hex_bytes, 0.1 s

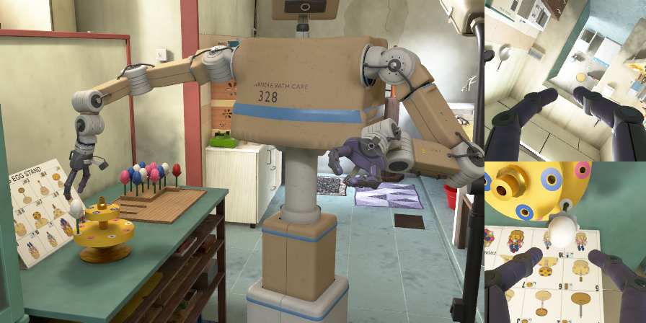R -542 455 1529, -30 95 10, -24 2 -97, 51, tips 0 -34 146, 0 34 147. L 185 224 850, -49 14 -86, 77 52 -36, 16, tips 0 16 146, 0 -16 147. Base. Camera 691, 0 23 97, 100 1 0

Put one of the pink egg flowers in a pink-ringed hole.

7F281E7E0800800800998800800800800800800800800800800800800E02800800800800800800800800800
